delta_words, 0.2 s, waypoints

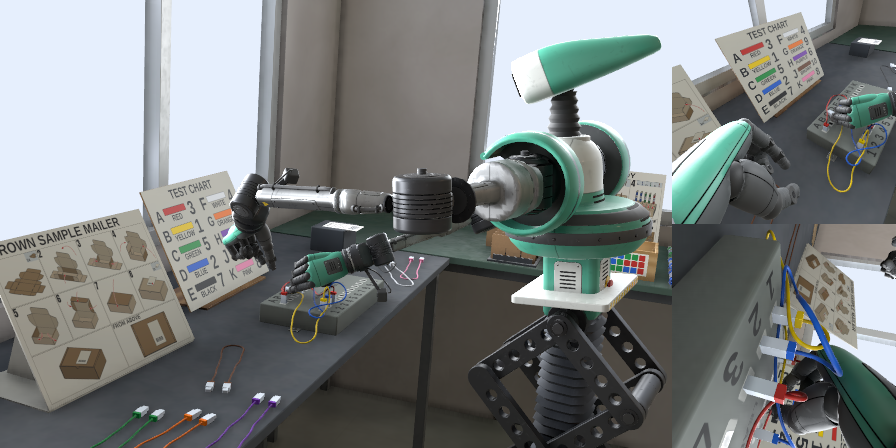R -62 570 1902, -70 53 49, -60 -6 -79, 0, tips 13 36 125, 16 59 126, 7 44 69, -10 40 61, -21 40 56. L -113 434 1630, 39 86 32, 61 2 -79, 9, tips 15 -29 124, 15 -64 125, 7 -44 74, -10 -41 66, -21 -39 59. Base. Camera 635, 1 21 98, 100 -6 0

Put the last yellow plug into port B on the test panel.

R right 1 up 8 tipaway 0t503509497i502490497m500500497r500500497l500500499 L right 0 close 1t500499500i500500500m500500499r499500500l500500500 B500500500
